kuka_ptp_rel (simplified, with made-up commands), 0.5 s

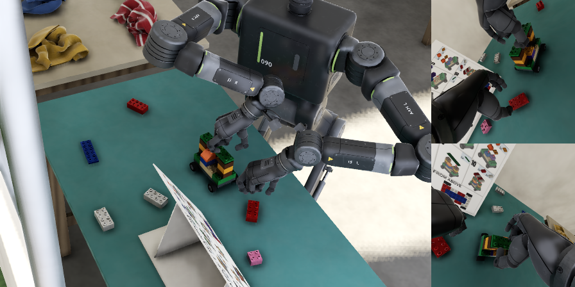R joints 104 2 -106 121 80 -107 159, 328 -14 140, -2 -2 -100, 73 -68 0, 27, tips 16 18 107, 16 76 108, 6 43 74, -10 40 66, -22 39 60. L joints 77 57 -87 126 74 -49 4, 372 113 102, 0 0 -100, -40 91 0, 45, tips 15 -17 124, 24 -77 126, 6 -76 126, -10 -40 66, -22 -40 59. Torso joints 260. Base. Camera 1445 511 1341, -65 -33 -69, -52 85 8

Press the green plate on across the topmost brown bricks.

R: GRIP(35.4)
R: SET_thumb({thumb_x 49.8, thumb_y 75.3, thumb_z -27.1})
R: SET_index({index_x 8.9, index_y 62.9, index_z -6.3})
R: SET_middle({middle_x -2.2, middle_y 103.1, middle_z 33.4})
R: SET_ring({ring_x -7.1, ring_y 87.7, ring_z 43.7})
R: SET_little({little_x -17.0, little_y 57.1, little_z 40.4})
L: GRIP(44.7)
